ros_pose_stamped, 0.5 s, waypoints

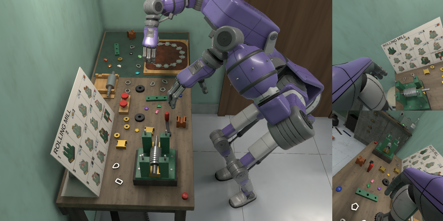R 419 -325 185, 1 1 -100, 49 87 2, 42, tips 15 19 124, 21 75 125, 4 76 125, -12 77 122. L 459 158 400, 0 0 -100, -100 0 0, 96, tips 15 12 123, 21 -106 124, 4 -106 125, -13 -107 122. Base. Camera 756 785 1095, -23 -63 -74, -94 34 -1
right_pose: {position: {x: 0.4195, y: -0.3246, z: 0.1847}, orientation: {x: 0.251, y: 0.968, z: 0.007, w: 0.005}}
right_gripper: {position: 0.0422}
right_thumb: {thumb_x: 0.0151, thumb_y: 0.0185, thumb_z: 0.1240}
right_index: {index_x: 0.0210, index_y: 0.0755, index_z: 0.1250}
right_middle: {middle_x: 0.0041, middle_y: 0.0759, middle_z: 0.1248}
right_ring: {ring_x: -0.0124, ring_y: 0.0773, ring_z: 0.1219}
left_pose: {position: {x: 0.4586, y: 0.1584, z: 0.4003}, orientation: {x: 0.707, y: -0.707, z: 0.000, w: 0.001}}
left_gripper: {position: 0.0960}
left_thumb: {thumb_x: 0.0150, thumb_y: 0.0120, thumb_z: 0.1231}
left_index: {index_x: 0.0211, index_y: -0.1057, index_z: 0.1242}
left_middle: {middle_x: 0.0040, middle_y: -0.1062, middle_z: 0.1253}
left_ring: {ring_x: -0.0125, ring_y: -0.1069, ring_z: 0.1215}
base: {forward: 0.0000, left: 0.0000, turn_left: 0.000}

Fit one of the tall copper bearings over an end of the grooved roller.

right_pose: {position: {x: 0.4198, y: -0.4520, z: 0.1575}, orientation: {x: 0.610, y: 0.792, z: 0.000, w: 0.005}}
right_gripper: {position: 0.0439}
right_thumb: {thumb_x: 0.0151, thumb_y: 0.0175, thumb_z: 0.1240}
right_index: {index_x: 0.0210, index_y: 0.0765, index_z: 0.1250}
right_middle: {middle_x: 0.0041, middle_y: 0.0769, middle_z: 0.1248}
right_ring: {ring_x: -0.0125, ring_y: 0.0770, ring_z: 0.1219}
left_pose: {position: {x: 0.4586, y: 0.1585, z: 0.4004}, orientation: {x: 0.707, y: -0.707, z: 0.000, w: 0.000}}
base: {forward: 0.0003, left: 0.0000, turn_left: 0.000}
